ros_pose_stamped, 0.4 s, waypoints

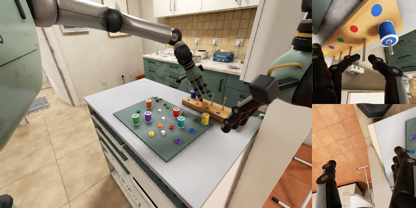R 446 -190 245, 0 0 -100, 0 100 0, 126, tips 0 -75 145, 23 74 147, 0 74 147, -23 74 147. L 730 267 102, 42 -27 -86, 53 85 -1, 17, tips 0 18 145, 23 -94 137, 0 -16 146, -23 -95 136. Base. Camera 211 -253 422, 36 79 -49, 90 -44 -5
right_pose: {position: {x: 0.4461, y: -0.1900, z: 0.2445}, orientation: {x: 0.000, y: -1.000, z: 0.000, w: 0.001}}
right_gripper: {position: 0.1261}
right_thumb: {thumb_x: 0.0000, thumb_y: -0.0753, thumb_z: 0.1451}
right_index: {index_x: 0.0230, index_y: 0.0736, index_z: 0.1467}
right_middle: {middle_x: 0.0000, middle_y: 0.0736, middle_z: 0.1467}
right_ring: {ring_x: -0.0230, ring_y: 0.0736, ring_z: 0.1467}
left_pose: {position: {x: 0.7304, y: 0.2675, z: 0.1021}, orientation: {x: 0.266, y: 0.928, z: -0.076, w: 0.249}}
left_gripper: {position: 0.0171}
left_thumb: {thumb_x: 0.0000, thumb_y: 0.0184, thumb_z: 0.1451}
left_index: {index_x: 0.0230, index_y: -0.0938, index_z: 0.1366}
left_middle: {middle_x: 0.0000, middle_y: -0.0164, middle_z: 0.1463}
left_ring: {ring_x: -0.0230, ring_y: -0.0947, ring_z: 0.1359}
base: {forward: 0.0000, left: 0.0000, turn_left: 0.000}

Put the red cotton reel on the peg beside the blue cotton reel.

left_pose: {position: {x: 0.7321, y: 0.2672, z: 0.1027}, orientation: {x: 0.267, y: 0.928, z: -0.076, w: 0.249}}
left_gripper: {position: 0.0180}
left_thumb: {thumb_x: 0.0000, thumb_y: 0.0191, thumb_z: 0.1451}
left_index: {index_x: 0.0230, index_y: -0.1025, index_z: 0.1297}
left_middle: {middle_x: 0.0000, middle_y: -0.0169, middle_z: 0.1463}
left_ring: {ring_x: -0.0230, ring_y: -0.1030, ring_z: 0.1279}
base: {forward: 0.0001, left: -0.0001, turn_left: 0.000}
